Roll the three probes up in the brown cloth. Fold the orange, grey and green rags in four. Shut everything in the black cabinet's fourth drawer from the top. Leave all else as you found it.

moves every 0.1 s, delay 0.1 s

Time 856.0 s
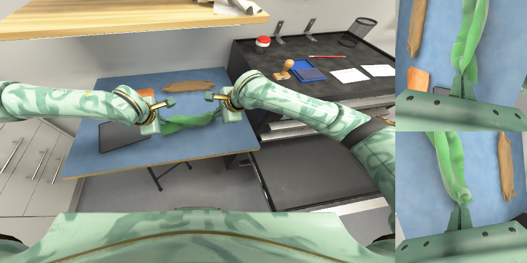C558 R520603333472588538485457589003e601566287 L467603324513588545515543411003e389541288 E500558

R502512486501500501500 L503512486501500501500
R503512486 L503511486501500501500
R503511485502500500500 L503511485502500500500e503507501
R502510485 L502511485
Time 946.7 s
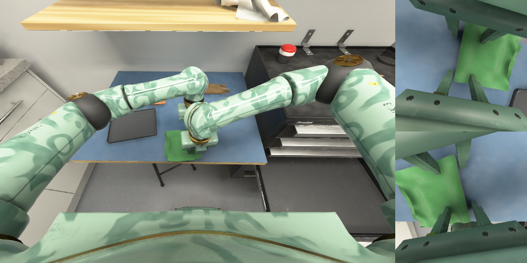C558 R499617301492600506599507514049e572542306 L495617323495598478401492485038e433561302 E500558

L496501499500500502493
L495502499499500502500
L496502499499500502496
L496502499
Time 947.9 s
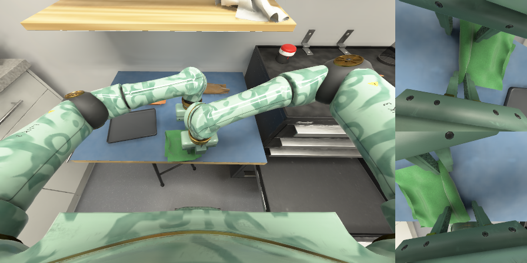C558 R499617301492600506599507514049e572542306 L492617322492597478402488485014e432560302 E500558

hold
L498501500
hold
hold
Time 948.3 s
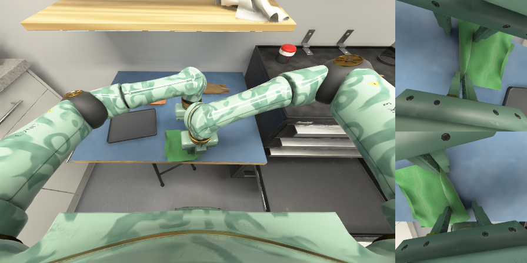C558 R499617301492600506599507514049e572542306 L491617322491597478402488485007e431560303 E500558

L499502499
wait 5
L499498499498500499500
L499496499496499497500
L498493498494499496500
L499490496493499496500
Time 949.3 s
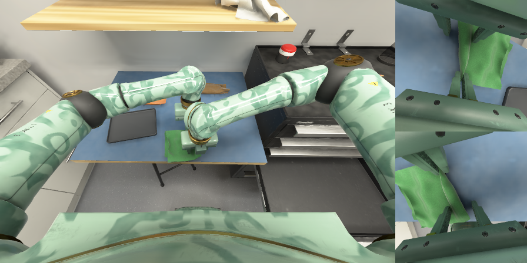C558 R499617301492600506599507514049e572542306 L491616322493597475402489485006e431560303 E500558

L500490496494500497500
L500493497495500497500
L500496498
hold
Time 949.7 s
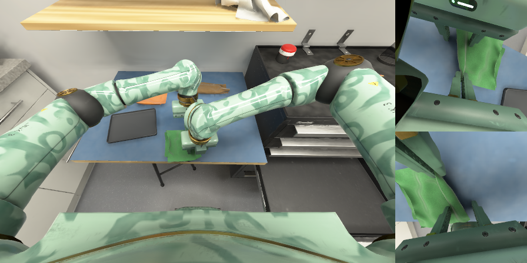C558 R499617301492600506599507514049e572542306 L491613320498594467401493485005e429558303 E500558

hold
hold
L499498499
L498497499499500500500
L497496498
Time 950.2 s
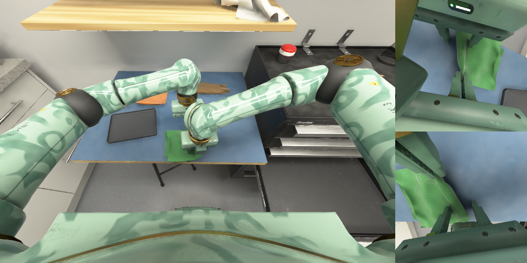C558 R500617301492600506599507514049e572542306 L491612320499594466401493485005e429558303 E500558

L496495497498500499500
L496494496498500499500
L496494497498500499500
L497495497498500499500
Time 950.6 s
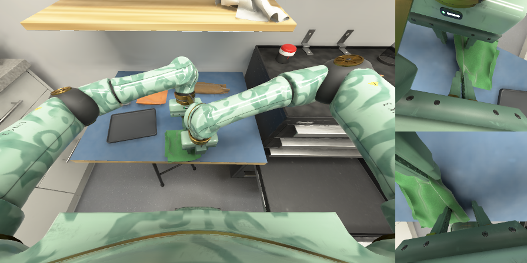C558 R500617301492600506599507514049e572542306 L489610319500593464401494485005e427557303 E500558

L498496498
L499498499
hold
hold
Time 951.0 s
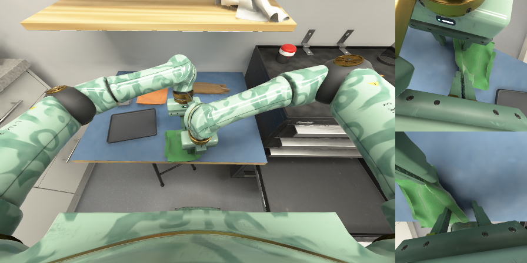C558 R499617301492600506599507514049e572542306 L488609318500593463401494485005e426556303 E500558

hold
R500501499500499500494
R499501499
R498501499500499500494
R497501499
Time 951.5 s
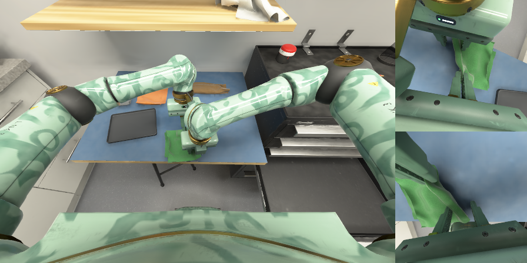C558 R499617301492599506599507515043e572542306 L488609318500593463401494485005e426557303 E500558

R497501499500500501495
R496501499
R497501499500500501495
R497501499
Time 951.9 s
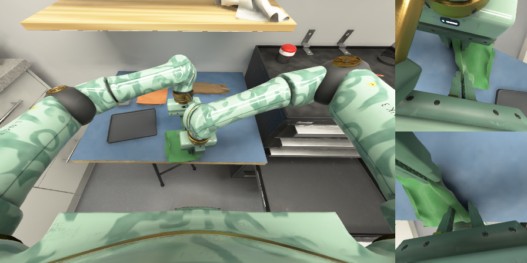C558 R498617301490599506598509515032e572542306 L488609318500593463401494485005e426557303 E500558

R497501499500500501496
R497501498
R497501499500500501496
R497501499
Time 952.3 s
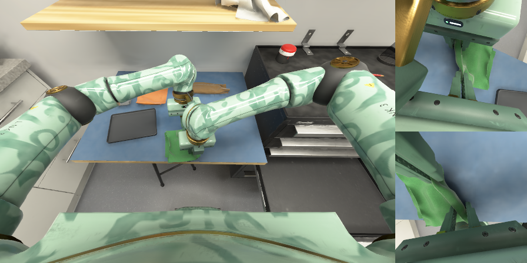C558 R497617300489599506598510515023e571543306 L488609318500593463401494485005e426557303 E500558

R497501499499500501497
hold
R498501499500500501497
R498501499
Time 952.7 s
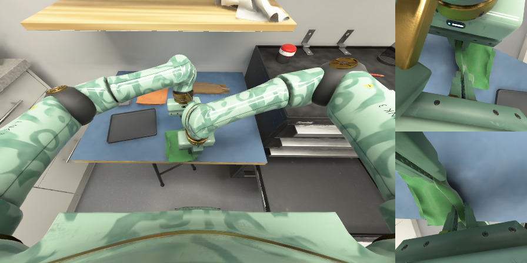C558 R496617300488599505598511515016e571543306 L488609318500593463401494485005e426557303 E500558

R498501499500500500493
R497501498500500500494
R497502498
hold
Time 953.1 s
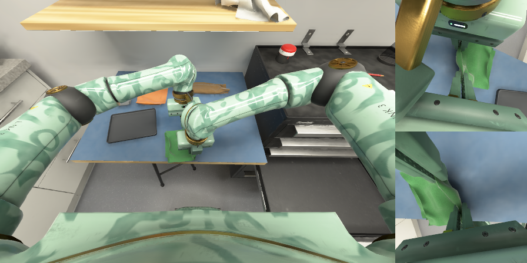C558 R495617300487599505598512515007e571543306 L488609318500593463401494485005e426557303 E500558

R499501498
hold
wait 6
R499499498 L500499500501500500500
R498496498500500499500 L500499501502500500500
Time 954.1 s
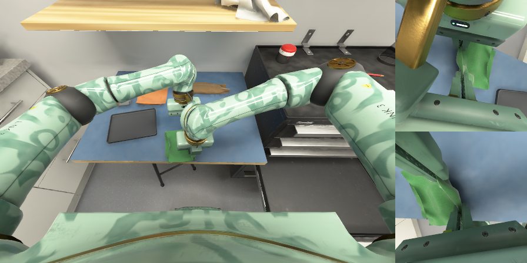C558 R495617300487599505598512515007e570543306 L488609318500593463401494485005e426557303 E500558

R497493498500500498500 L500499502503500500500
R497491498500500498500 L500499502505500500500
R497490498500500498500 L500498502505500500500
R497490497501500497500 L500497501505500500500
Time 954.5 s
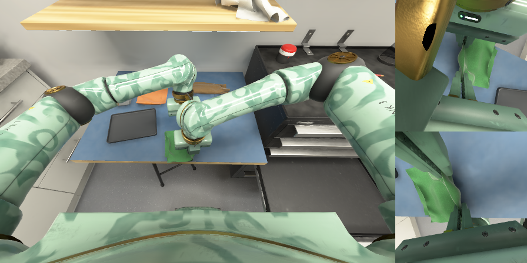C558 R494614299490599505598509515005e568541306 L488609319500595468401495485005e425556302 E500558

R496490498501500497500 L499496502506500500500
R495490497501500497500 L499496502506501500500
R496492498502500497500 L499496502504501500500
R497494498 L500496501503500500500
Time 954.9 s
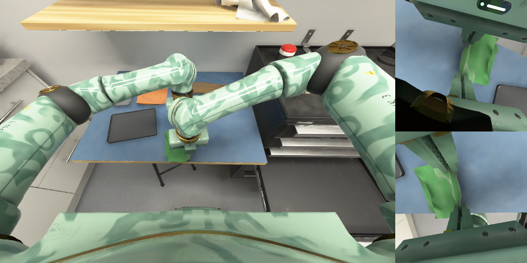C558 R492610299494600507599505515005e564536307 L488607320500597475401496485005e423556302 E500558

hold
hold
hold
R499496500500500499500 L499496500
R497491500 L497492500
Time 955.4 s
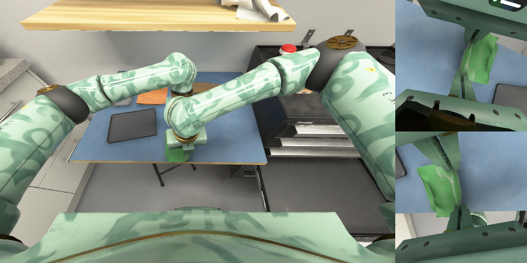C558 R491609298495600508599504515005e562534307 L488607320500597477401497485005e423555302 E500558

R496486500500501499500 L495487500501500499500
R495482500500501499500 L494484500
R494480500500500499500 L494482500
R494480501500499498500 L494481500500499499500
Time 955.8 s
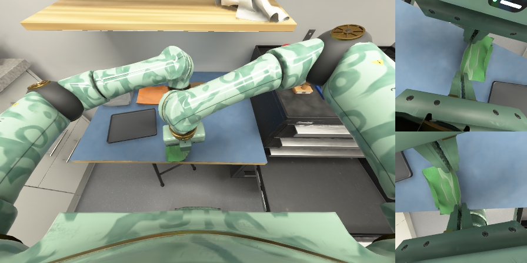C558 R490604299497600508599502514005e560530307 L486602320501597478401498485005e420552303 E500558

R495481501 L494482501
R495482501500498499500 L494482501500498499500
R497485501 L496485501
R498488501 L497488501500499499500
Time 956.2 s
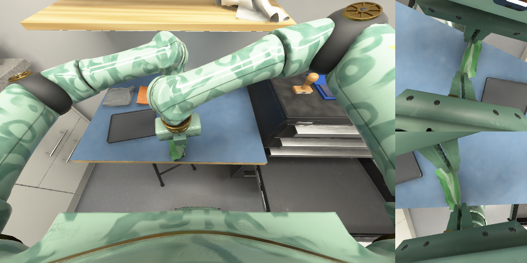C558 R487596299498600508599500516005e557524306 L484594320503597478401499483005e417547303 E500558

L498494500
L499497500
hold
R500499499
